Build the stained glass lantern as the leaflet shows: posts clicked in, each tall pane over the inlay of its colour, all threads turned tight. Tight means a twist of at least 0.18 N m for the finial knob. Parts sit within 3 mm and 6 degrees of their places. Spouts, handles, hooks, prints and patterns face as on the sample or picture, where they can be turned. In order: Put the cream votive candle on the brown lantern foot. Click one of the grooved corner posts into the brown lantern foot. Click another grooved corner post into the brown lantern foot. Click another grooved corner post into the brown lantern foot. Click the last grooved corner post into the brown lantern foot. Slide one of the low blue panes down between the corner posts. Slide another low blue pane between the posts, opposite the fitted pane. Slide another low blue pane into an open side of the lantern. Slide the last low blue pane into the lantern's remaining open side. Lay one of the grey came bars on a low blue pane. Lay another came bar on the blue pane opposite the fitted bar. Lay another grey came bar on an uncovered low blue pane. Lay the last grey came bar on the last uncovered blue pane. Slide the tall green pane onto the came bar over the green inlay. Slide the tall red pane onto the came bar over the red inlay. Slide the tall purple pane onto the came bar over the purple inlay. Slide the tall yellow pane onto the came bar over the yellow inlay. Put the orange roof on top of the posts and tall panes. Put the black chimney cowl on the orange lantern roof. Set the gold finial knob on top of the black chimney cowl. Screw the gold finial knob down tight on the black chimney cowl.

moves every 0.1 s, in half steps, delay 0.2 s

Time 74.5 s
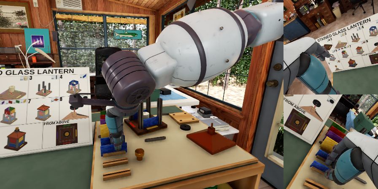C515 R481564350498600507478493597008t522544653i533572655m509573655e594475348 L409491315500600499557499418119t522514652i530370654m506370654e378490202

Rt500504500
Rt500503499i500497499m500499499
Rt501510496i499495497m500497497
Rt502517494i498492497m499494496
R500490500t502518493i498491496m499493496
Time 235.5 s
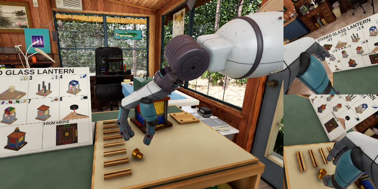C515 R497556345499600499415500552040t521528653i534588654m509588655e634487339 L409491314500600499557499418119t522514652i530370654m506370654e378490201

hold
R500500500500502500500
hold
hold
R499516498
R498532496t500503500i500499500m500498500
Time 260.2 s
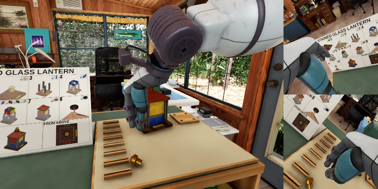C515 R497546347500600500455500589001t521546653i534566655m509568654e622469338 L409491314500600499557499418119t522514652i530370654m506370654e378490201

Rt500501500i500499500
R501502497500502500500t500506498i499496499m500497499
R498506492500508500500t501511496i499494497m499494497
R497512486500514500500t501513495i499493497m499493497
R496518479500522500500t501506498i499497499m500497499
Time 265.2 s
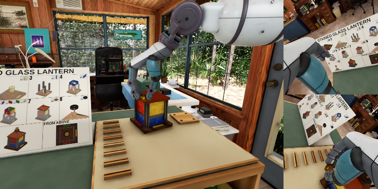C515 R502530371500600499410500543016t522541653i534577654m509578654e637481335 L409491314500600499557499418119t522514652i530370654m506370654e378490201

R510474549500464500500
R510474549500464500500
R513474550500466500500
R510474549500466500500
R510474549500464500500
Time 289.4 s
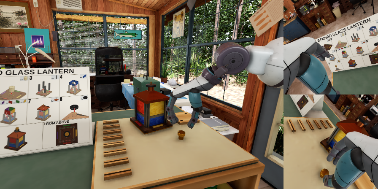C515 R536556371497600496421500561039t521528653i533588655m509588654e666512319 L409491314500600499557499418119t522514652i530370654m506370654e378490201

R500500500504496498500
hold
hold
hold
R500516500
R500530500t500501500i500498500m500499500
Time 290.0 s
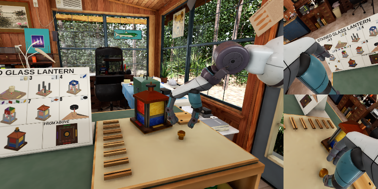C515 R536556371499600499419500558039t521528653i533588655m509588654e666511320 L409491314500600499557499418119t522514652i530370654m506370654e378490201

R500540500t500504500i500495500m500495500
R500542500
R500536500i500495500m500495500
R499524498t500503500i500495500m500495500
R499510498t500503500i500495500m500495500
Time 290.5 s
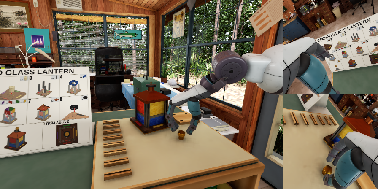C515 R536563371500600499419500558035t522530653i533585655m509586654e666513320 L409491314500600499557499418119t522514652i530370654m506370654e378490201

Rt500503500i500495500m500495500
Rt500503500i500495500m500495500
Rt500503500i500495500m500495500
Rt500499500i500495500m500500499
Rt500503499i500499499m500499499
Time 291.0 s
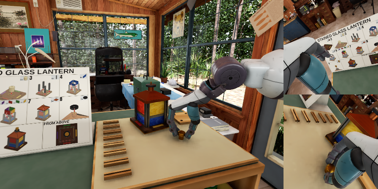C515 R536567371499600499419500558023t522535653i533578655m509578655e666513320 L409491314500600499557499418119t522514652i530370654m506370654e378490201

R500498500t500509498i500497499m500497499
R500482500500498500500t501514497i499496498m500495498
R499460503500494500500t501510498i499497499m500496499
R497436504500484500500t501509498i499495499m500494498e495492507
R494422505500474500500t501510498e488488511
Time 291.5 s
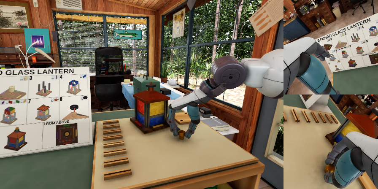C515 R536566371499600499418500558020t522536653i534576655m509577654e666513320 L409491315500600499557499418119t522514652i530370654m506370654e378490201

R489420510500468500500t501511497i499494498m499493497
R486418516500466500500t501513497i499493498m499493497
R481420524499466498500
R475424529499466498500
R467432535500466500500
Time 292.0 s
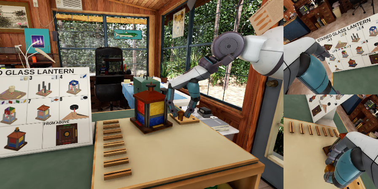C515 R534546374499600500407500537019t522536653i533575655m509576654e663508323 L409491314500600499557499418119t522514652i530370654m506370654e378490201

R462438540500468500500e442460540
R459444546500468500500e434460541
R456450550500466500500e424462544
R453454552500466500500
R451458553500468500500
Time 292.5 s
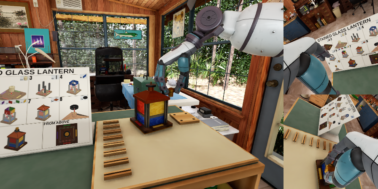C515 R526528384500600500400500506019t522536653i534575655m509576654e648496333 L409491314500600499557499418119t522514652i530370654m506370654e378490201

R453460552500470500500
R457464547500472500500
R466480538502478499500
R476498528502486499500
R488504515502494499500
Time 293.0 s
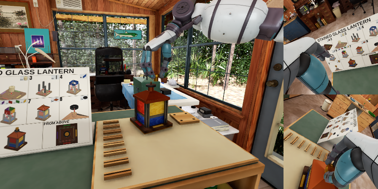C515 R513516398499600499403499476018t522536653i534575655m509576654e624487344 L409491314500600499557499418119t522514652i530370654m506370654e378490201

R496500505502498499500
hold
hold
R500504500497500499500
R499510503494502501500
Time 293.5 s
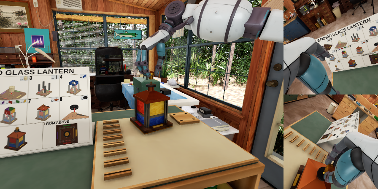C515 R510516402500600499405500469018t522536653i534575655m509576654e617486346 L409491314500600499557499418119t522514652i530370654m506370654e378490201

R499512503
R500510500498500501500
R501508497
R502508499
R500508500
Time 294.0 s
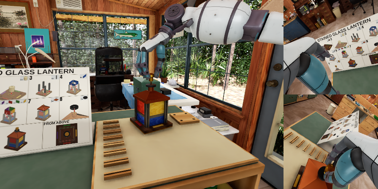C515 R510518402500600497405499470018t522536653i534575655m509576654e617487347 L409491315500600499557499418119t522514652i530370654m506370654e378490201

R500508500
hold
R500500500
hold
hold
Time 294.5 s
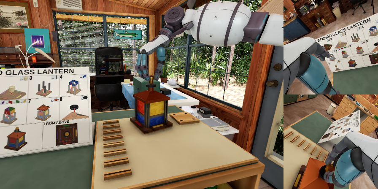C515 R510520402499600497405498469018t522536653i534575655m509576654e618488347 L409491315500600499557499418119t522514652i530370654m506370654e378490201

R500504500
R500508500
R500508500499506498500
R500506500499514498500
R500506500500524500500
R501506502500532500500
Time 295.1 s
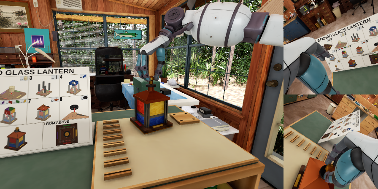C515 R510521402500600496404499471018t522536653i534575655m509576654e618488347 L409491314500600499557499418119t522514652i530370654m506370654e378490201

R500506500500536500500e534502487
R500506500500538500500
R501506502500540500500
R501506502500540500500
R500506500500538500500
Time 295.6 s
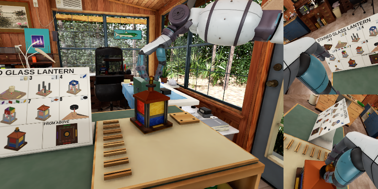C515 R510521401499600497400499499018t521536653i534574655m509576654e625487344 L409491314500600499557499418119t522514652i530370654m506370654e378490201

R501506502500538500500
R501506502500538500500
R501506502500540500500e516498492
R501506502500540500500
R501506502500538500500
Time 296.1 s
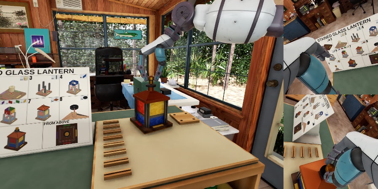C515 R509521402498600497406499534018t522536653i534574655m509576654e631484340 L409491314500600499557499418119t522514652i530370654m506370654e378490201

R500506500502538499500
R500506500502538499500
R501506502500538500500
R501506502500540500500
R501506502502540499500
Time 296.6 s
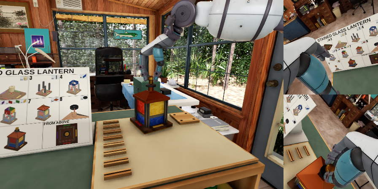C515 R509521402497600498424499565018t522536653i534574655m509576654e633481338 L409491314500600499557499418119t522514652i530370654m506370654e378490201

R501506502502538499500
R501506502499538498500
R501506502499538498500
R501506502500540500500e477482503
R501506502500540500500
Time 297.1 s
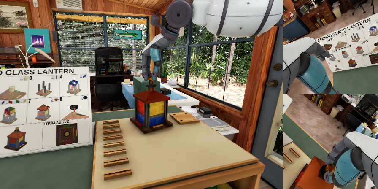C515 R509521402496600499452499588018t522536653i534574655m509576654e631476336 L409491314500600499557499418119t522514652i530370654m506370654e378490201

R501506502501538497500
R500506500501538497500
R500506500499540498500
R501506502500540500500
R501506502502538499500e464482505
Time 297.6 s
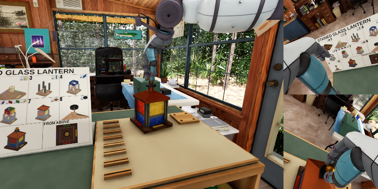C515 R509521402496600500486499599018t522536653i534574655m509576654e625470337 L409491314500600499557499418119t522514652i530370654m506370654e378490201

R500506500501538497500
R501506502499538498500
R501506502499540498500
R502506499499540498500
R500506500501538497500
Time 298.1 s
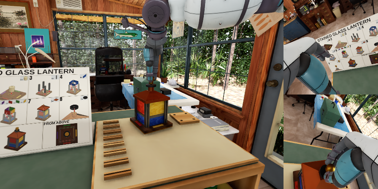C515 R510521402496600501521500598018t522536653i534574655m509576654e615464338 L409491314500600499557499418119t522514652i530370654m506370654e378490201

R500506500499538498500
R503506501499538498500e458492506
R502506499499530498500
R500506500501518497500
R500506500502508499500
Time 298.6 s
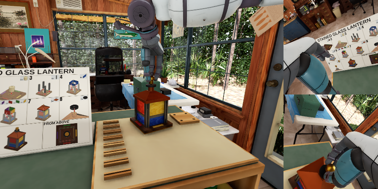C515 R510521402497600502554500584018t522536653i534574655m509576654e604459338 L409491314500600499557499418119t522514652i530370654m506370654e378490201

R503506501500504500500
hold
hold
R500506500499500498500t500509498i499496499m500496499
R500506500497500499500t500503499i500499499m500498499
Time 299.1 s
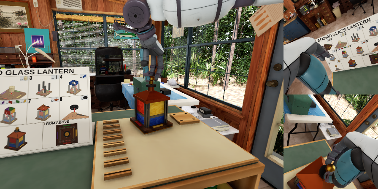C515 R510521402498600502561500579018t522536653i534574655m509576654e601459339 L409491314500600499557499418119t522514652i530370654m506370654e378490201

R500506500496500497500t500499500i500501500m500501500
R500506500495498496500
R500504500496492497500t500499500i500501500m500501500
R500502500499482498500t500499500m500501500
R500500500500458500500t500497500i500503500m500503500
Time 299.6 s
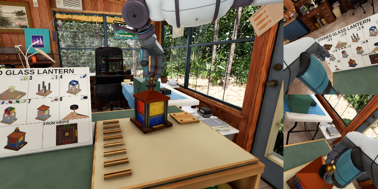C515 R510521402500600500561500579021t522535653i534576655m509577654e600459339 L409491314500600499557499418119t522514652i530370654m506370654e378490201

R500498500499432503500t500494500i499509500m500508500
R502498499499410503500t500493500i499511500m500511500e599546496
R503498501501398502500t500496500i500508500m500507500
R503500501501400502500t500499500i500503500
R500498500499406503500
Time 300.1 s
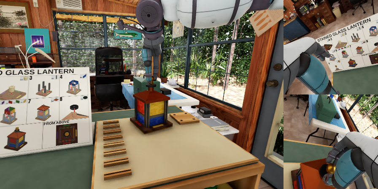C515 R509521402501600499516501599034t522529653i533584655m509584654e614464338 L409491314500600499557499418119t522514652i530370654m506370654e378490201

R500500500499412503500e556558500
R501500502499416503500
R501500502497420504500
R501500502497422504500
R501500502499424503500e493538517
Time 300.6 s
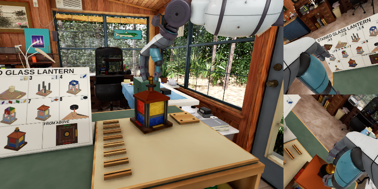C515 R509521401501600500435501576039t522528653i533587655m509588654e631478337 L409491314500600499557499418119t522514652i530370654m506370654e378490201

R501500502498424501500
R501502502498420501500
R498500501498416501500
R498500501497412499500t500503500i500497500m500498500
R498500501497404499500t500507500i500494500m500495500e409514538
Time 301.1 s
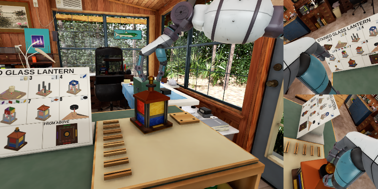C515 R510521402500600501401500513039t522528653i533587655m509588654e628486342 L409491314500600499557499418119t522514652i530370654m506370654e378490201

R498500501497400499500t500510500i500491500m500492501
R498502501497408499500t499510500i500494500m500490501
R497500499497422499500t499503500i500494500m500495500
R497500499498448496500t500498500i500499500m500495500
R499500498498474496500t500504499i500497499m500499499
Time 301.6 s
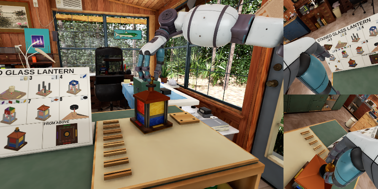C515 R510521402499600500426499433023t522537653i533580655m509580655e606489350 L409491315500600499557499418119t522514652i530370654m506370654e378490201

R499500498499496498500t501510497i499495498m500497498
R502500499499518498500t501513497m500497498
R502502499501546497500t501509498m500498499
R502502499500570500500t501509498i499495499m500496499
R502500499500588500500t502510498i499494499e600504475
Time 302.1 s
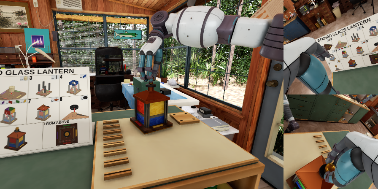C515 R510521402500600499439499420020t521538653i534578654m509577654e599488352 L409491315500600499557499418119t522514652i530370654m506370654e378490201

R502502499501600502500t502513496i499493498m500495498
R500502500501598502500
R500502500501590502500
R500502500502584504500t502512497
R500502500502580504500e547486473
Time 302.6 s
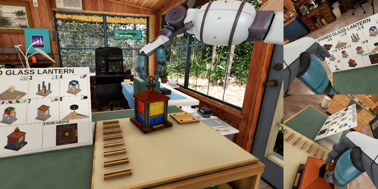C515 R510521402501600499401501488019t521538653i534578654m509577654e622487345 L409491314500600499557499418119t522514652i530370654m506370654e378490201

R500502500503578501500
R500502500502576499500
R500502500503576501500e502470487
R500502500503576501500
R498502501502580499500
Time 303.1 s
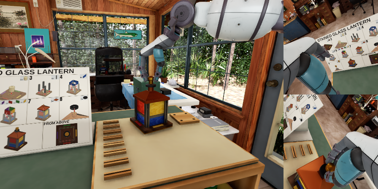C515 R510521402500600499419501559019t521538653i534577654m509577654e632480338 L409491314500600499557499418119t522514652i530370654m506370654e378490201

R498502501501586497500t503513497
R498502501501590497500e440446502
R498502501501598497500
R499502503501604497500
R499502503501596497500
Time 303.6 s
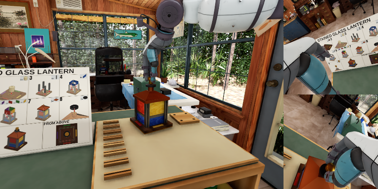C515 R510522402499600499483501599019t521538653i534577654m509577654e624469337 L409491314500600499557499418119t522514652i530370654m506370654e378490201

R498500501501580497500
R500500500500552496500e436484507
R501502502500526496500t502509498i499496499m500497499
R501502502499504498500t501503500i500499500m500499500
R500500500499482498500t500499500i500501500m500501500
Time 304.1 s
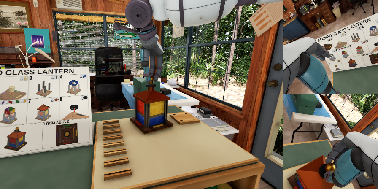C515 R510522402498600499554501584019t521538653i534577654m509576654e602458338 L409491314500600499557499418119t522514652i530370654m506370654e378490201

R500500500499454498500
R501500502500430500500t500499500i500501500m500501500
R501500502501412502500i500501500m500501500
R502500499499400503500t500497500i500503500m500504500e599558496
R502498499499402503500t499493499i500507500m500509500
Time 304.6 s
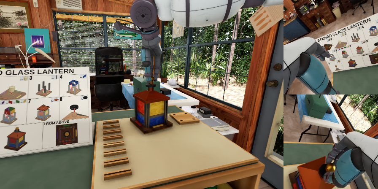C515 R509522402500600499532501595023t522535653i534579654m509578654e609460337 L409491314500600499557499418119t522514652i530370654m506370654e378490201

R502500499499408503500i500507500
R500500500499412503500t500496500
R501500502499418503500e539552505
R501500502499422503500i500501500
R501500502499424503500
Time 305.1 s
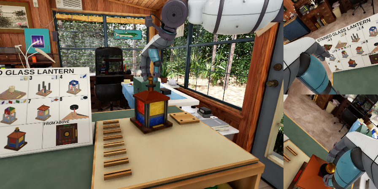C515 R510522402501600499448501585037t521529653i534586655m509586654e630474336 L409491314500600499557499418119t522514652i530370654m506370654e378490201

R501500502499424503500e497536515
R501500502498422501500
R498500501496420502500
R498500501496418502500
R498500501497414499500t500503500i500498500m500499500e434522534
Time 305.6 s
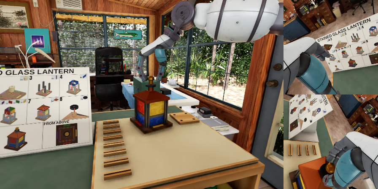C515 R510521402500600501407500537038t521528653i534587655m509587654e631484340 L409491314500600499557499418119t522514652i530370654m506370654e378490201

R498500501497404499500t500506500i500495500m500495500
R498500501497398499500t500509500i500491500m500492500
R496500500497406499500t500510500i500490500m500490500
R495500498497420499500t500503499i500499500m500499500
R499500498499444498500t501507498i499498499m500498499
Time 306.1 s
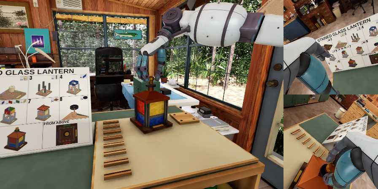C515 R510521402500600500415500448028t521534653i534582655m509583654e612488349 L409491314500600499557499418119t522514652i530370654m506370654e378490201

R499500498499468498500t501512496i499497498m500498498
R499498498499486498500i499495498m500496498
R499498498m500496499
hold
Rt500508498i500496499
